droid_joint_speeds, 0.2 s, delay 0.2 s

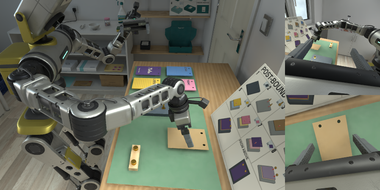R joints 92 44 -97 83 -103 71 50, 586 -259 54, 34 -5 -94, -14 -99 0, 110. L joints 40 31 3 107 -61 88 -38, 404 150 300, 0 -100 -7, -100 1 -8, 110. Torso joints 405. Base. Camera 394 -793 615, 3 81 -58, 100 -5 -2

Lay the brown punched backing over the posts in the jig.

[-0.10, -0.01, -0.03, -0.01, -0.07, -0.10, 0.04, 0.00, 0.00, 0.00, 0.00, 0.00, 0.00, 0.00, 0.00, 0.00, 0.000, 0.000, 0.000, 0.00]
